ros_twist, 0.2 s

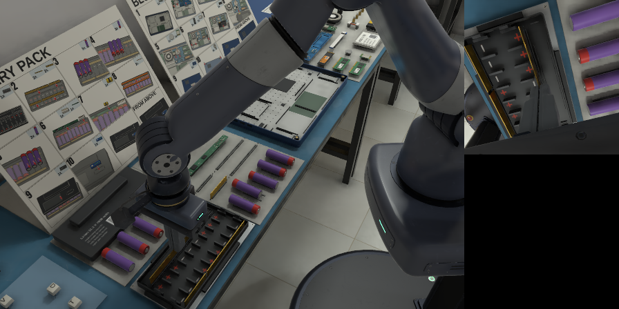R 550 116 46, 0 0 -100, 84 -54 0, 0. Camera 464 591 687, -2 -74 -68, -100 4 -1

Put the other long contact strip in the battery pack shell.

twist: {linear: {x: 0.003, y: -0.005, z: -0.024}, angular: {x: 0.00, y: 0.00, z: 0.00}}
gripper: {position: 0.000}
